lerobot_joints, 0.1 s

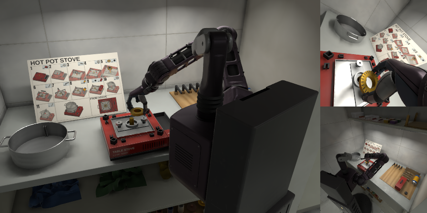R joints -47 146 58 127 79 -51 75, 441 -33 134, -1 -1 -100, 92 39 -1, 48, tips 13 9 104, 20 70 105, 5 69 105, -8 35 47, -18 35 43. Torso joints 539. Base. Camera -339 466 643, 69 -55 -47, -62 -79 1
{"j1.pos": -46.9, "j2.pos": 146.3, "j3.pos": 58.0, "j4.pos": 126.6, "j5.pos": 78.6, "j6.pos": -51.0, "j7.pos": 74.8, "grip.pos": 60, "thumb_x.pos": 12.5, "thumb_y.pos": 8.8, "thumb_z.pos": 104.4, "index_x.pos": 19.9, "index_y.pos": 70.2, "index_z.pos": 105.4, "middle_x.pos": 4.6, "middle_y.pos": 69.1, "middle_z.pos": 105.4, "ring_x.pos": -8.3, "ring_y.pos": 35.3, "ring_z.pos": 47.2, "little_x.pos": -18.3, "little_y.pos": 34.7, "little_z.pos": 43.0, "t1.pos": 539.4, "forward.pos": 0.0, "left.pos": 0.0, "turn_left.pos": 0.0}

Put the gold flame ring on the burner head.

{"j1.pos": -55.1, "j2.pos": 146.9, "j3.pos": 65.3, "j4.pos": 123.2, "j5.pos": 76.1, "j6.pos": -54.2, "j7.pos": 70.8, "grip.pos": 41, "thumb_x.pos": 13.0, "thumb_y.pos": 26.4, "thumb_z.pos": 101.7, "index_x.pos": 18.9, "index_y.pos": 61.3, "index_z.pos": 104.6, "middle_x.pos": 4.9, "middle_y.pos": 60.7, "middle_z.pos": 103.9, "ring_x.pos": -8.4, "ring_y.pos": 35.4, "ring_z.pos": 46.9, "little_x.pos": -17.7, "little_y.pos": 33.9, "little_z.pos": 43.7, "t1.pos": 538.2, "forward.pos": 0.0, "left.pos": 0.0, "turn_left.pos": 0.0}
